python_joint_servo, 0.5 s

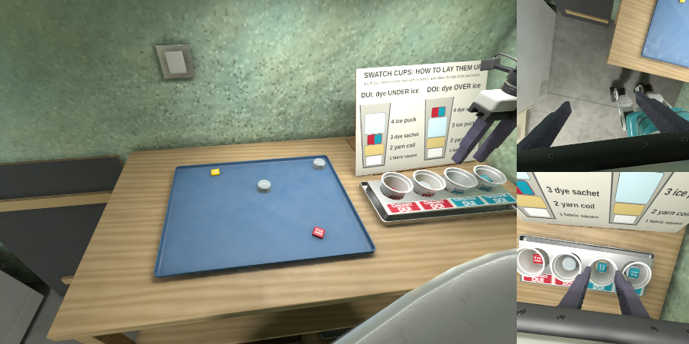R joints 66 96 -62 68 90 -95 -6, 293 -712 125, 0 -1 -100, -38 -93 1, 47. L joints -8 140 42 92 -36 106 -145, 341 279 426, 0 0 -100, 0 -100 0, 128. Torso joints 378. Base. Head -28 43. Camera 143 -39 492, 65 -34 -68, -47 -88 0
right.servo_j([1.158, 1.682, -1.084, 1.185, 1.570, -1.653, -0.101])
right.gripper.move(0.047)
left.servo_j([-0.148, 2.449, 0.735, 1.613, -0.633, 1.856, -2.539])
left.gripper.move(0.128)
torso.move(0.378)
base.move(0.000, 0.000, 0.000)
head.move(-0.489, 0.751)

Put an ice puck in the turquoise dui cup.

right.servo_j([1.140, 1.580, -1.041, 1.548, 1.566, -1.674, 0.389])
head.move(-0.488, 0.751)
